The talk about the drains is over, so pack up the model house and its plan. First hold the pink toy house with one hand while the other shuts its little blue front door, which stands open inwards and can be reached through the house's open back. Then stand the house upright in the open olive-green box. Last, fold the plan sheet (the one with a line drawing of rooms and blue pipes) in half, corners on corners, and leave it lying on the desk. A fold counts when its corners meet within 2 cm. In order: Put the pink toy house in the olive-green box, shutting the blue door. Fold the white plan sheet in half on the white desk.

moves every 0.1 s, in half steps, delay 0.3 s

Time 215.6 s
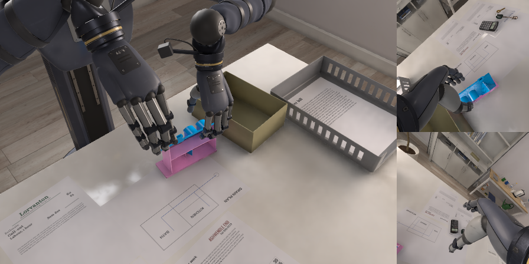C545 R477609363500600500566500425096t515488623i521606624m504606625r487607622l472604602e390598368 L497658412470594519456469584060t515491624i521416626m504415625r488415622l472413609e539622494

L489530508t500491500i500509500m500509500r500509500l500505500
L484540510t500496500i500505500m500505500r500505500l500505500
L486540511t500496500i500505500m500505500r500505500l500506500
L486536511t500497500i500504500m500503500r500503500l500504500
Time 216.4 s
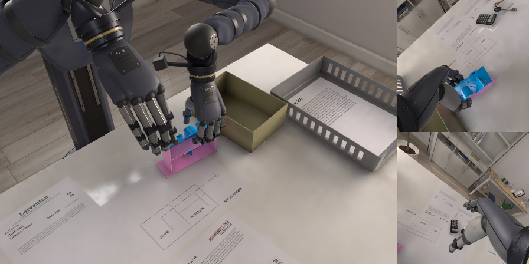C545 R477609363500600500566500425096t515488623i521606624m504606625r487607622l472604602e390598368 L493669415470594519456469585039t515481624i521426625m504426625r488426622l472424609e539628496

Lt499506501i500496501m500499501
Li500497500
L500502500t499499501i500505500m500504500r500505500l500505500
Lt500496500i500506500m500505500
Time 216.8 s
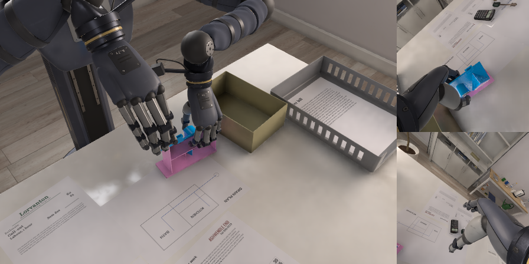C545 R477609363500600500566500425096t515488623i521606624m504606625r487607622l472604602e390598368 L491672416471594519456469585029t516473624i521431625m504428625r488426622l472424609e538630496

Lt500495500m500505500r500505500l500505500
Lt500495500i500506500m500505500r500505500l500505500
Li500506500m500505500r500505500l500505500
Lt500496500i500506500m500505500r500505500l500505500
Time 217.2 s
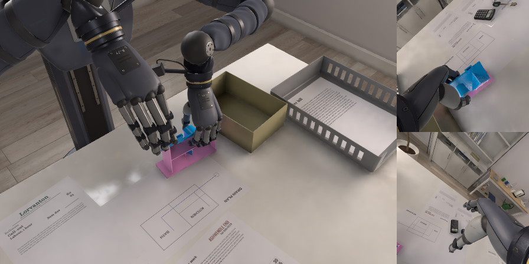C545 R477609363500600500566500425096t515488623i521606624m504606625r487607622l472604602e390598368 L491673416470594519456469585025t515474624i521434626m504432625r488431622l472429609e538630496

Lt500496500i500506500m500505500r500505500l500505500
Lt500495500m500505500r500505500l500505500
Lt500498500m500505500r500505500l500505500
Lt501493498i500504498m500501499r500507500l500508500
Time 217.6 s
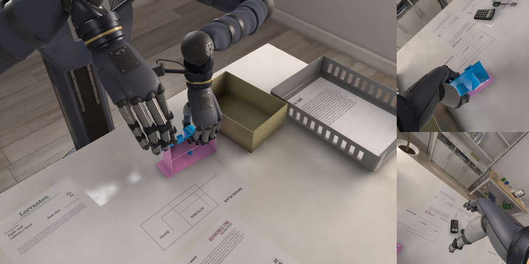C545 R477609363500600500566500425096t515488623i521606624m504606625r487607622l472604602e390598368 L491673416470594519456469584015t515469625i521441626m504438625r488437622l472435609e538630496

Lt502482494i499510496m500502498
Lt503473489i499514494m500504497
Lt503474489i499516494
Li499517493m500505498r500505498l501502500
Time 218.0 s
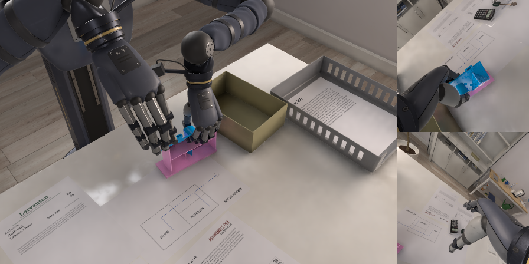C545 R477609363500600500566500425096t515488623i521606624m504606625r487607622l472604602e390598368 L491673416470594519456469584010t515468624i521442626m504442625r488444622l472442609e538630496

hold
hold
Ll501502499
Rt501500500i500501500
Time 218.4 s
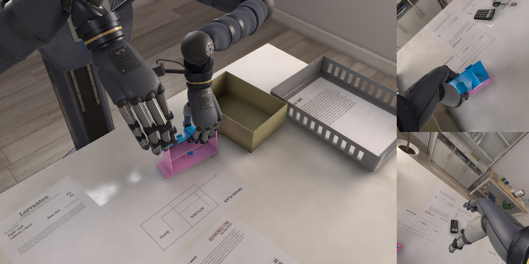C545 R477609363500600500566500425096t515488623i521606624m504606625r487607622l472604602e390598368 L491673416470594519456469585007t516465624i520442625m504443624r487445622l472444609e538630496

Rt520512503i501507497m500504500r500501500
Rt550542495i502517492m500514497r499509497l499502499
Rt559571477i504532479m500534488r498516493l495508495
Rt535589458i505530478m500534485r496530483l491514489 Lt501476490l500501500
Rt495579455m501528482l490515486
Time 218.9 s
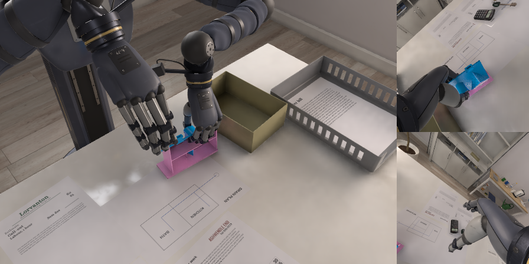C545 R477609363500600500566500425096t526494625i521608623m504609625r487607622l472604602e390598368 L491673416470594519457469585007t516465623i519442625m504444623r487446621l472445609e538630496

Rt478549471r497520484l493510490
Rt484518491m500508493l496506493
Rt493502502i501499501m500492507r499502497l499502497
Rt494492511i502488510m500446523r501468519l501489508
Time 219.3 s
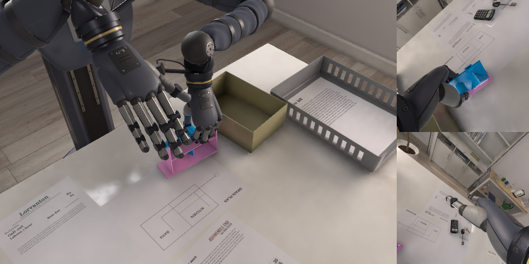C545 R477609363500600500566500425036t572592580i526638603m504647608r484638605l463618591e390597368 L491673416470594519457469585007t515465623i519442625m504444623r487446621l472445609e538630496

Rt487486515i502479515m501399500r505415512l508449518
Rt479481515i502481513m501405456r507399470l515420492
Rt479486508i501484507m499444441r506431441l515432461
Rt485493503m500486461r503476451l513467454
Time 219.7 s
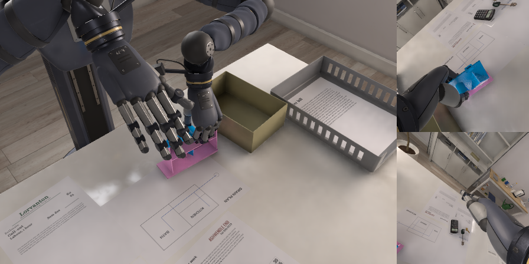C545 R477609363500600500566500425021t558599580i527635606m504635617r483636606l461619590e390598368 L491673416470594519456469585007t515465623i519442625m504444623r487446621l472445609e538630496

Rt493496500
Rt499497502m500500494r500500496
Rt500497501m500501495r500501496l500501495 L500494500
R503504503507496499500 L500478500t500476490r501504498l499501500e503482497
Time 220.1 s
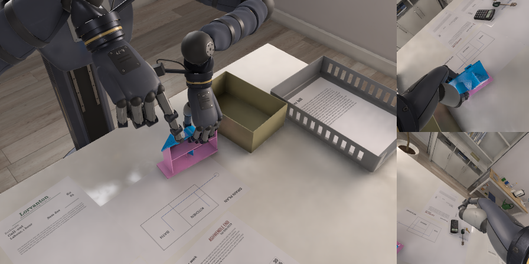C545 R477609363500600500566500425000t533581594i529609621m505539569r490537564l478537561e390598368 L491673416470594519456469585007t515465623i519442625m504444623r487446621l472445609e538630496

R507510507516492496500 L501460499499502499500
R508518511521488493500t500500499 L511450497494512500500
R510524513528486492500 L523446494489522500500
R514526514533484490500 L531456494486528500500
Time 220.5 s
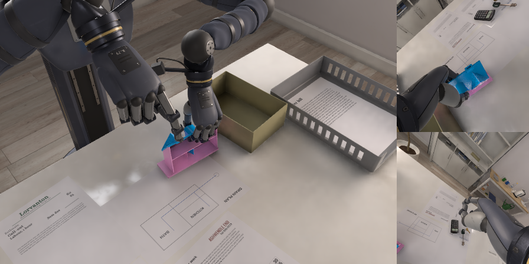C545 R478610363501600504567502426000t533578595i529610621m505540564r490537559l478538555e390599368 L492670416470594519457469585007t515465623i519442625m504444623r487446621l471445609e539627496

R517528514533484490500 L534468494484530499500
R516528516533484490500 L535474493483530500500
R516528516534482492500 L535472493483532500500
R514528514534482492500 L534472494483532500500
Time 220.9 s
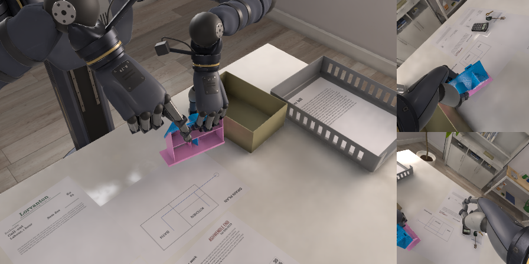C545 R481615367505597525575512435000t533578594i529610621m505540564r490538559l478538555e389606367 L497660415474595516471477593007t515465623i519442625m504444623r487446621l471446609e541624501

R516528516533482490500 L533474493484532499500
R516528516533484490500 L535474493484530499500
R516528516533484490500 L533474493483530500500
R516528516533484490500 L534474494483532500500t499477490i501518493m500503499l501500500
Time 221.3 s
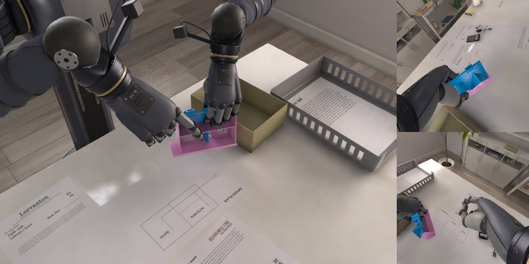C545 R484621371506587548584522450000t533578594i529610621m505540564r490538559l478538555e391614367 L504654413477597510494489599007t515465623i519442625m504444623r487446621l471446609e542624506

R517530517533482490500 L535474493483532500500
R516530516533482490500 L535474493483532500500
R517530517534484492500 L534474494484532499500i497515494r501503499l501502499
R518532518534484492500 L534474494484532499500
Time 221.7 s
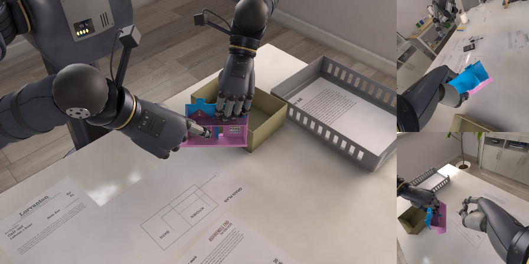C545 R487626375505573569591525467000t533578594i529610621m505540564r490538559l478538555e394622369 L512649412479598503517501599007t515465623i522443625m504444624r487446621l471445610e543625509

R520536526531484492500 L534474494484532499500e499496490
R530544544524488493500 L534476494486530500500e499492487
R537548560517492494500 L530476493486528500500e497494483
R531540557508496497500 L521480496489522500500e496500482
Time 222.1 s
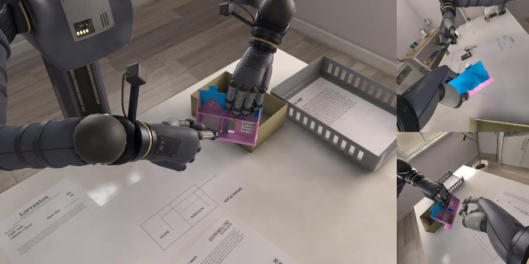C545 R491632380499553585596525485000t533578594i529610621m505540564r490538559l478538555e400631372 L519643410480598496540512591007t514465623i520443625m504444624r488446621l472445609e542625507

R520526540 L514488497493514499500
R510510518500500500500 L507494499
R503504506
L500498500500500500500t501477491i500516493
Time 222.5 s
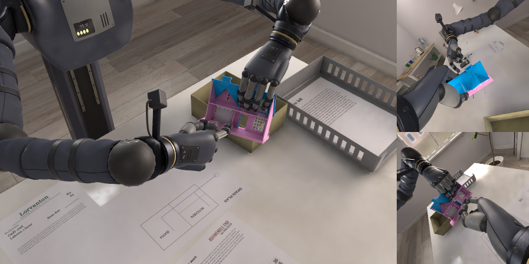C545 R497640390496544590597524493000t533578594i529610621m505540564r490538559l478538555e404637375 L525639409479597491555519581007t514465623i520443625m504444624r488446621l471445609e542624504

L499500501
R500500503
R508508514499500499500
R514514525497500497500
R517516528494500497500e503506503
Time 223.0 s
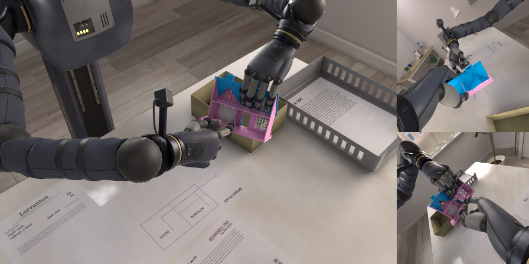C545 R498642392496544590597524493000t533578594i529610621m505540564r490538559l478538555e404639376 L525638409479597490557520580007t514465623i520443625m504444624r488446621l471445609e542624503

R515514524e504502501
R513510518
R511510514
R513508510
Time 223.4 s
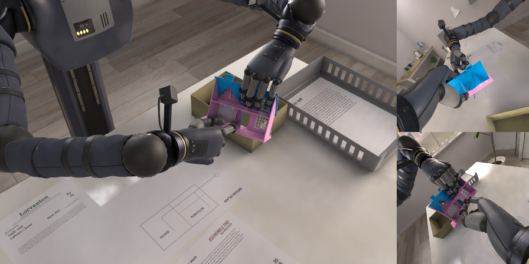C545 R501644396496546589597522492000t533578594i529610621m505540564r490538559l478538555e405640377 L525638409479597490557520580007t514465623i520443625m504444624r488446621l471445609e542625503

R513506504i500499501
R513504501i500500501
R511504503
R511504506
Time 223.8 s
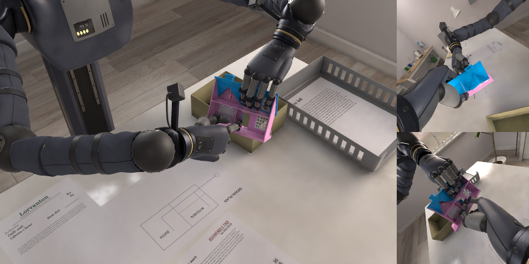C545 R504646400496547588597522492000t533578594i529609621m505540564r490538559l478538555e407641377 L525638409479597491557520580007t514465623i520443625m504444624r488446621l471445609e542625503

R510504504
R506502503
R500498500i500500499 Lt502477492
R492492489i500502499
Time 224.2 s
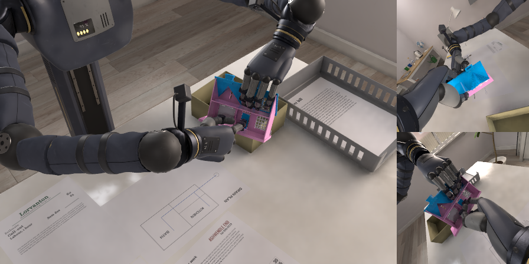C545 R506648400496547588597522492000t533578594i529610622m505540564r490538559l478538555e409641379 L525638409479597490557520580007t514465623i520443625m504444624r488446621l471445609e542625503

R482482476i500501499
R475474463
R472470457i500499500
R476474465
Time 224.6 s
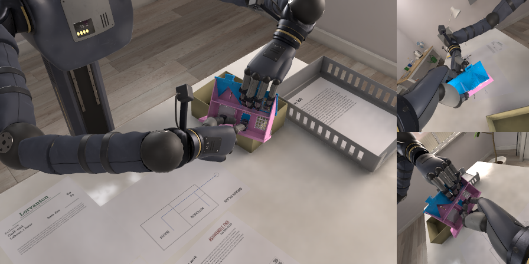C545 R507647400497547588597522492000t533578594i529610621m505540564r490538559l478538555e410640378 L525638409479597491557520580007t514465624i520443625m504444624r488446621l472445609e542625503

R482480476 Lt501479492i500515494
R490490487
hold
hold
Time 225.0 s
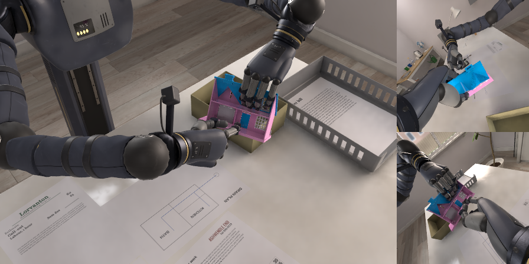C545 R501642392497547588597522492000t533578594i529610621m505540564r490538559l478538555e407637376 L525638409479597490557520580007t515465624i520443625m504444624r488446621l472445609e542625503

R499498499 Li498514495
R492490486
R483482472499498499500 L500498503
R476480467492492494500 L501500516506504497500t501480493
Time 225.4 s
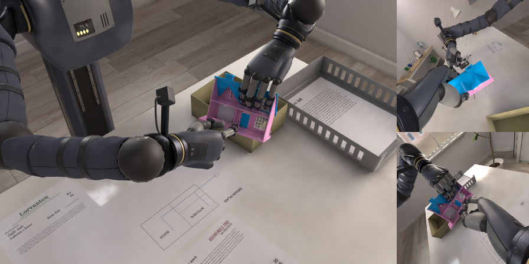C545 R500640390497547588597522492000t533578594i529610621m505540564r490538559l478538555e406636376 L525638409479597490557520580007t515465624i522443625m504444624r488446621l472445609e542625503

R475484469484484490500 L503500534510506493500t501481493m501502499
R480496480479480487500 L504500555517510489500
R487508496475480486500 L505502574524514485500
R489512503475478486500 L507502583527516482500
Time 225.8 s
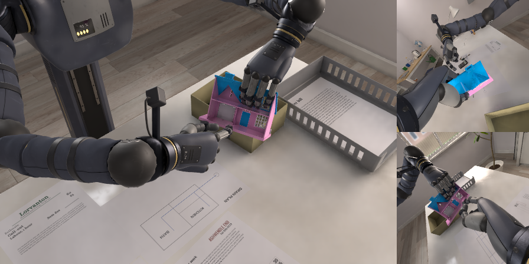C545 R496637384495550586598519495000t533578594i529610621m505540564r490538559l478538555e406634375 L526639411480598493559517579007t515465624i521443626m504444624r488446621l472445609e542624504

R489512503475478486500 L505502588527516482500
R489514503475478486500e496490496 L505502588530516482500e507474533
R489514503475478486500 L507504586530516482500
R487512501475478486500 L505522582527514482500
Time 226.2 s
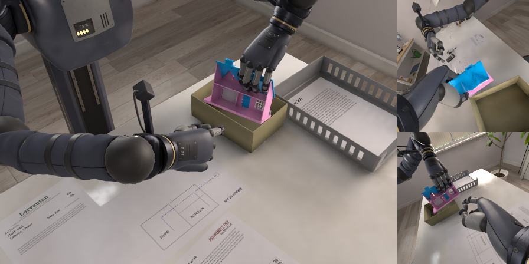C545 R493639382488566574599509509000t533578594i529610621m505540564r490538559l478538555e406631374 L527639427492599511567497574007t515465624i521443626m505444624r488446621l472445609e544621509

R489514503475478486500 L504546572524512485500
R489514503475478486500 L503574548517508492500
R489514503475478486500 L501594518507504496500
R489514503475478486500 L500598503
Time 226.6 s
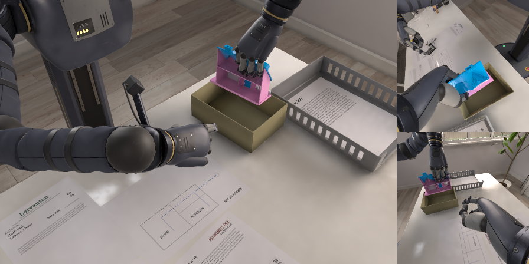C545 R490643382485582556597501526000t533578594i529610621m505540564r490538559l478538555e405630373 L529644448509594533573471562007t515465624i521443626m505444624r488446621l472445609e545618519

R489516503476478487500 L500588500
R487516501476478487500 L499566501e497518508
R486514503475478486500 L499544501
R487514504475478486500 L500528500
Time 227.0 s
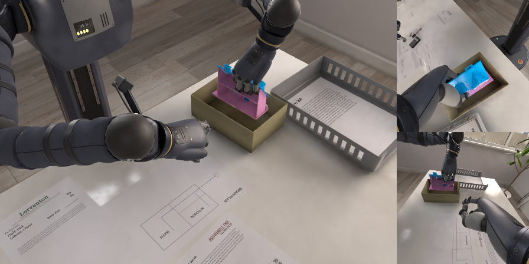C545 R488647382486592537591497542000t533578594i529610621m505540564r490538559l478538555e403631373 L530664451511593536573468560007t515465624i521443626m505444624r488446621l472445609e544625523

R486516503475478486500 L500522500
R486522503475478486500 L500512500
R487532504477480486500
R489560503480482489500
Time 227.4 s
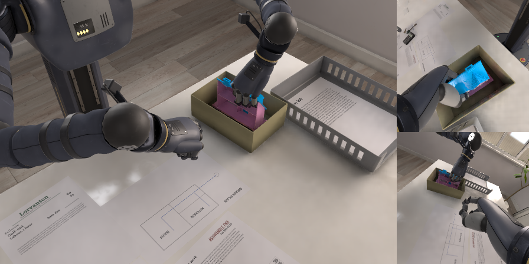C545 R486650382491598519584497555000t533578594i529610621m505540564r490538559l478538555e400632372 L530671451512593535573468560007t515465624i521443626m505444624r488446621l472445609e544627524

R492586503486486491500e472534506
R494598500492492494500
R499592499
R500572500
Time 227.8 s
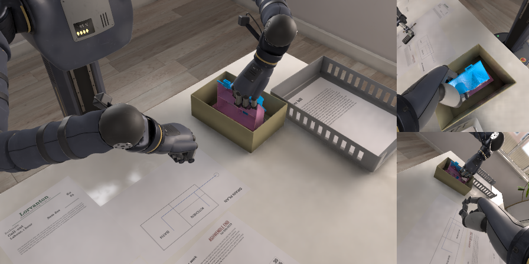C545 R483663382499600502574500567000t533578594i529610621m505540564r490538559l478538555e394638373 L530672451511593535573468560007t515465624i521443626m505444624r488446621l472445609e543628524

R500548500 L500500500
R499524501
R499508501
hold
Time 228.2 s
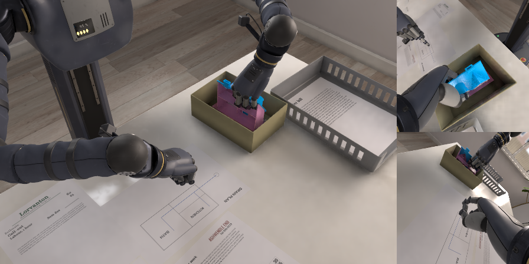C545 R483679381500600500573500568000t533578594i529610621m505540564r490538559l478538555e391645375 L530672451511593535573468560007t515465624i521443626m505444624r488446621l472445609e543628524

Lt502481493l501502499
Lt502485496i500511496r500502499
Lt500495499i500504499m500501500r500501500l500501500
Lt500501500i500499500m500499500r500499500l500499500
Lt499502500i499498500m500497500r500497500l499497500
Li499497500m500496500r500497500l500498500
Lt500501500i500498500m500498500l500497500
hold
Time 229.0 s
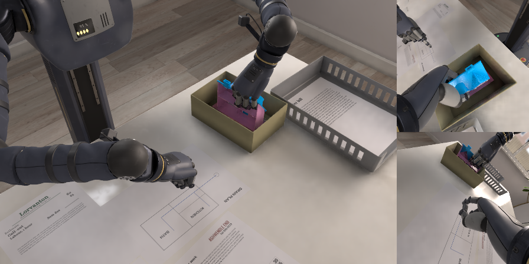C545 R483680382500600500573500568000t533578594i529610621m505540564r490538559l478538555e391645375 L530672451511593535573468560011t515468624i521441626m505443624r488445622l472445609e543628524

Li500499500r500498500l500498500
Lt500503500i500495500m500496501r500491500l500492500
L497494497t500511500i500487499m500487501r500486500l500487501
L496486493t500518500i500482500m500483501r500482500l499481501
L494482491t500516500i500484500m499485501l499484501
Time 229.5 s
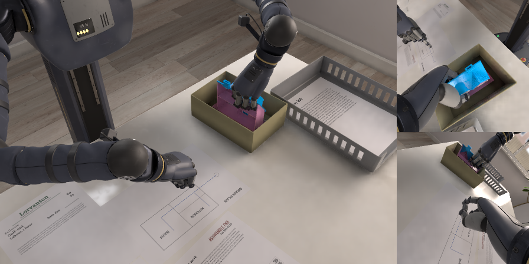C545 R483680382500600500573500568000t533578594i529610621m505540564r490538559l478538555e391645375 L530672451511593535573468560013t515469624i521439626m505441624r488443622l472442609e543628524

L496482490m499489500r500488500l501487499
L494474489
L492460483m500497500r500496500
L487440473
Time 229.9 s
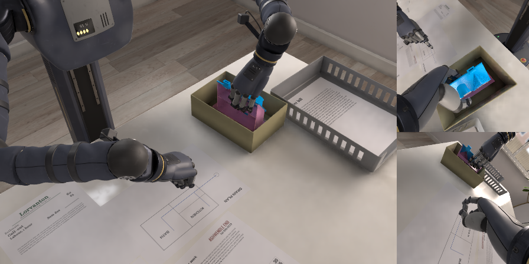C545 R483680382500600500573500568000t533578594i529610621m505540564r490538559l478538555e391645375 L529670450512593535573468560045t515484624i521422626m504425625r488425622l471423610e544627522

R500500500 L483428466500496500500
L479440470496484499500
L475462480490472496500
L475476489487466496500
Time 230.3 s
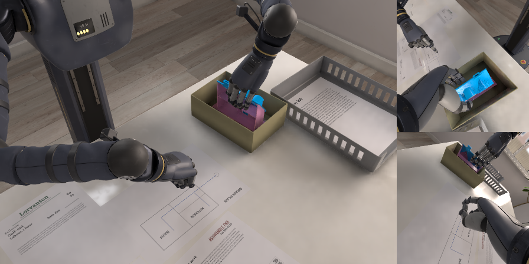C545 R483680382500600500573500568000t533578594i529610621m505540564r490538559l478538555e391645375 L527659445511593535573468561054t515488624i521419626m504418625r488418622l472416609e544623515

L476482493487466496500
L476486493489468494500
L476486490489468494500e503488520
L476486490487466496500
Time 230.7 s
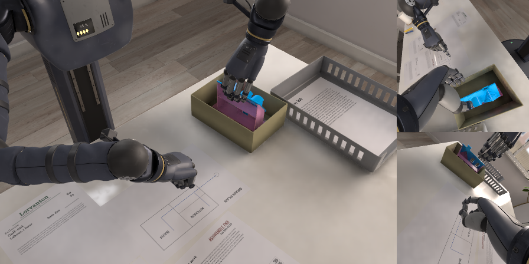C545 R483680382500600500573500568000t533578594i529610621m505540564r490538559l478538555e391645375 L522652441508595532561470574054t515488624i521419626m504418625r488418622l472416609e544621516

L475486491487466496500
L476486493490468496500
L477486491490470496500
L483490494492478497500
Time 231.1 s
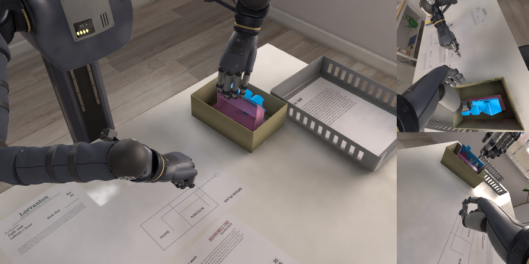C545 R483680382500600500573500568000t533578594i529610621m505540564r490538559l478538555e391645375 L516649438504597524536476590054t515488624i521419626m504418625r488418622l472416609e545619521

L487492496493484499500
hold
hold
hold
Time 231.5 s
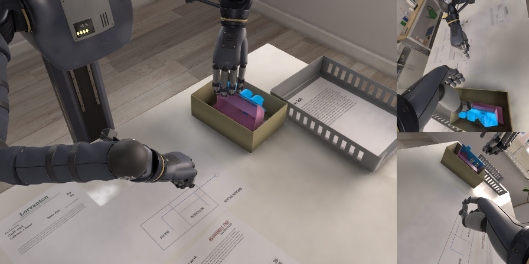C545 R483680381500600500573500568000t533578594i529610621m505540564r490538559l478538555e391645375 L512646437503598518519481596054t515488624i521419626m504418625r488418622l472416609e545618521

Rt500498503i499500501
Rt499484516i496499502m500500502
Rt493453531i491498502m501501505r500500501l500500501
Rt487427528i490496502m501502507r500501503l501500502
Rt486429514i492496501m501501506r500502506l501501504
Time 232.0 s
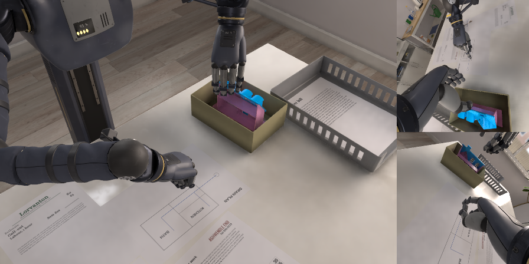C545 R483680382500600500573500568000t533578594i529610621m505540564r490538559l478538555e391645375 L512646436503599517515483597054t515488624i521419626m504418625r488418622l472416609e545618521

Rt488452500i494497501m500503506
Rt493476495i497499500m500502504
hold
Rr500501501l500500501
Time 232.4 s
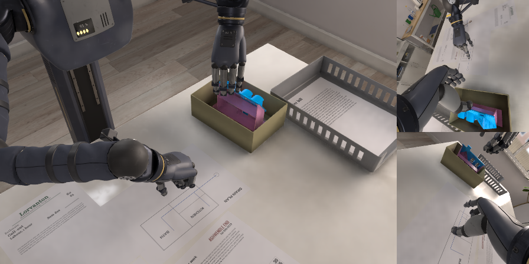C545 R483680382500600500573500568056t520503627i517606624m506542571r490539563l479538558e391645375 L512646436503599517515483597054t515488624i521419626m504418625r488418622l472416609e545618521

hold
hold
hold
hold
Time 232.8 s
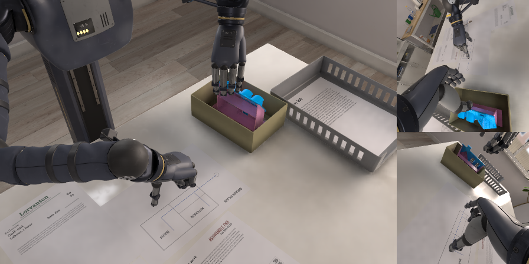C545 R483680382500600500573500568071t515488623i515606624m506544574r490540565l479539559e391645375 L512646436503599517516483597054t515488624i521419626m504418625r488418622l472416609e545618521

Lt513494501i501491499m500497501
Lt539474495i502473495m500484501r499490500l499498500
Lt553451480i504456486m500459498r498472498l496491498
Lt541434463i504454478m500444486r496453488l491474488
Lt505431454i504466478m501452480r496451478l490467479
Lm501474484r497466479l493475482
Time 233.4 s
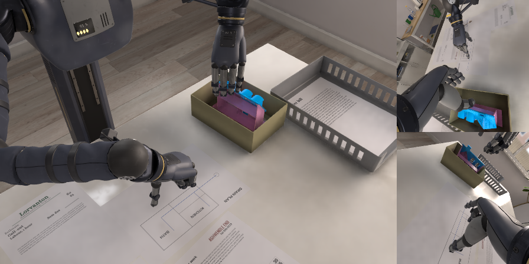C545 R483680382500600500573500568072t515488623i515606624m506544574r490540566l478539560e391645375 L512646436503599517516483597055t541475624i522401623m504409627r487413622l472415609e545618521

Lt487478485i501493493
Lt493496499i501501501m500505504r499496496l499497497
Lt495507509i502508508m500547519r501522515l500506506
Lt489514515i502521517m500595498r504576517l504537517
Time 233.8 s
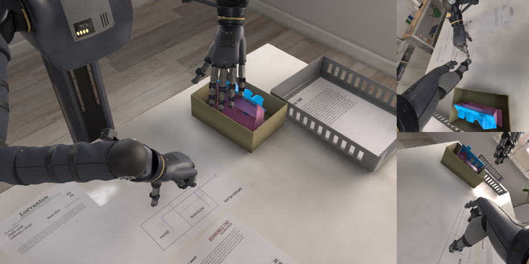C545 R483680382500600500573500568072t515488623i515606624m506544574r490540566l478539560e391645375 L511646436503599517516483597031t566404579i526360601m504355610r483361603l462383591e545618521

Lt481519516i502524517m501595458r507602480l513574500
Lt478516510m501557442r506578445l516574464
Lt484507503i500509505m501516459l505544452
Lt493504500i499507503m500501486l506510465
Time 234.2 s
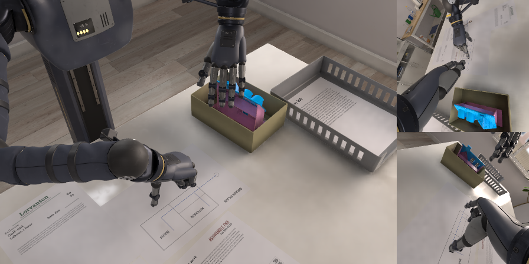C545 R483680382500600500573500568072t515488623i515606624m506544574r490540566l478539560e391645375 L512646436503599517516483597004t554405585i528368608m504403627r484385617l462391597e545618521

Lt499503501m500500493r500500493l504499491
Lm500499495r500499495l501499496
Lt500502501i500501501
Lt500501500r500500498
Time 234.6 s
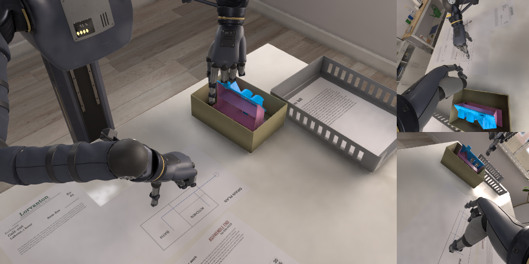C545 R483680382500600500573500568072t515488623i515606624m506544574r490540566l478539560e391645375 L512646436503599517515483597000t533419594i529388620m505461568r490463563l477463557e545618521

hold
hold
Lt499500500
Lr500499500
